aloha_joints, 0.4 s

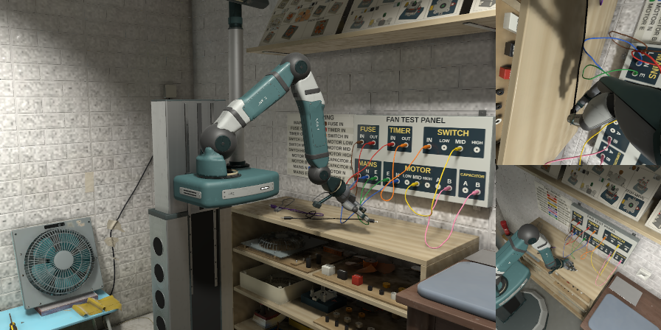R joints -67 42 129 -43 -75, 292 460 61, 74 26 -62, -47 86 -21, 2, tips 16 35 124, 16 58 125, 7 45 64. Torso joints 660. Base. Camera 1155 -832 457, -75 65 -14, 66 75 -1
[-1.162, 0.734, 2.258, -0.757, -1.306, 0.02, 0.016, 0.035, 0.124, 0.016, 0.058, 0.125, 0.007, 0.045, 0.064, 0.660, 0.000, 0.000, 0.000]

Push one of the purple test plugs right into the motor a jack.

[-1.163, 0.734, 2.259, -0.758, -1.306, 0.00, 0.017, 0.042, 0.122, 0.017, 0.052, 0.123, 0.007, 0.045, 0.064, 0.660, -0.001, 0.000, -0.001]
